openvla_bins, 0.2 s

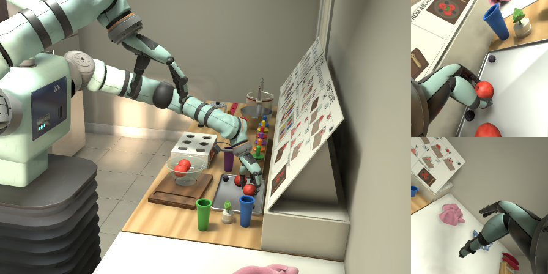R -91 -80 841, -3 93 36, 98 10 -17, 81, tips 13 -10 103, 18 89 104, 3 90 105. L 142 166 1435, -3 93 36, -69 -28 66, 23, tips 13 -14 104, 13 -63 105, 5 -36 60. Base. Camera 697, 3 -93 -36

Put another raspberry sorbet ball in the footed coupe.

128 128 128 128 128 128 255 128 128 128 128 128 128 128 128 128 121 110 124 128 137 132 25 128 126 127 128 129 128 128 128 127 128 128 128
